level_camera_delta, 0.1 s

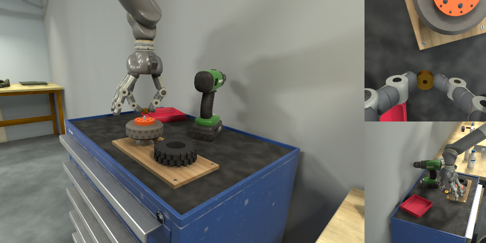R -117 148 687, 0 100 -1, -92 0 -39, 20, tips 0 -23 175, 30 95 177, 0 20 178, -30 95 176. Base. Camera 240, 1 27 96, 100 -4 0

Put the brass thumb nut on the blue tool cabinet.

R499544510501500500485t500509497i500500500m500484494 B500500500
